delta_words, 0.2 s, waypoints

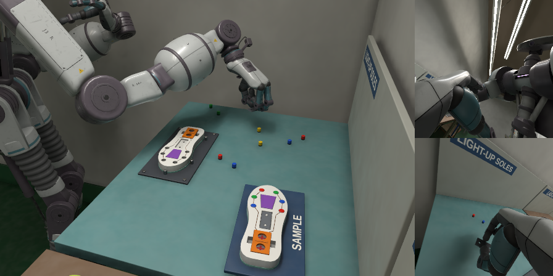R 163 459 1034, 9 100 2, 59 -4 -81, 5, tips 24 39 133, 27 73 136, 9 56 79. L -437 180 1164, -78 -1 -63, -52 57 64, 119, tips 21 13 152, 30 -130 154, 6 -130 154. Base. Camera 525, 1 48 88, 100 -1 0

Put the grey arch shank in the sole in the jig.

R left 47 near 33 ccw 8 close 5t501505497i501494498m500499501 L right 0 tipaway 0 B500500500
